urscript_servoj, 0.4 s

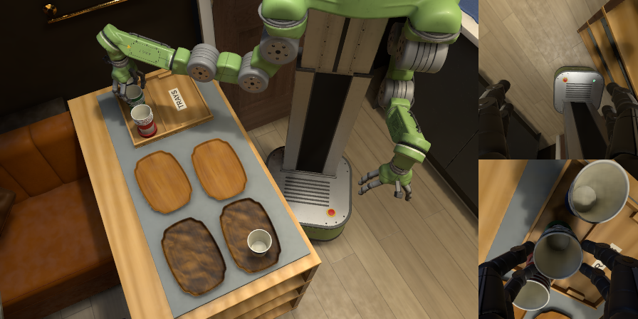R joints 92 26 56 25 128 138 -122, 65 -746 930, 0 0 -100, -93 38 0, 62, tips 19 -39 147, 18 39 147, -18 38 147, -18 -39 147. L joints -1 -59 87 89 111 158 -158, 336 192 897, 0 0 -100, 0 -100 0, 126, tips 18 74 147, 18 -74 147, -18 -74 147, -18 74 147. Torso joints 675. Base. Camera 978 -161 2048, -51 -10 -85, -16 99 -2
servoj([1.5984, 0.4576, 0.9812, 0.4407, 2.2283, 2.4027, -2.1236]) # right
rq_move(129) # right
set_thumb([0.019, -0.039, 0.147]) # right
set_index([0.018, 0.039, 0.147]) # right
set_middle([-0.018, 0.038, 0.147]) # right
set_ring([-0.018, -0.039, 0.147]) # right
servoj([-0.0107, -1.0301, 1.5206, 1.5448, 1.9374, 2.7654, -2.7652]) # left
rq_move(0) # left
set_thumb([0.018, 0.074, 0.147]) # left
set_index([0.018, -0.074, 0.147]) # left
set_middle([-0.018, -0.074, 0.147]) # left
set_ring([-0.018, 0.074, 0.147]) # left
set_torso([0.675])
set_base([0.000, 0.000, 0.0000])

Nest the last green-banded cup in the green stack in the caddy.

servoj([1.5984, 0.4419, 0.9596, 0.4654, 2.2498, 2.3730, -2.1031]) # right
rq_move(119) # right
set_thumb([0.019, -0.042, 0.147]) # right
set_index([0.018, 0.042, 0.147]) # right
set_middle([-0.018, 0.041, 0.147]) # right
set_ring([-0.018, -0.042, 0.147]) # right
set_base([0.000, 0.000, 0.0003])
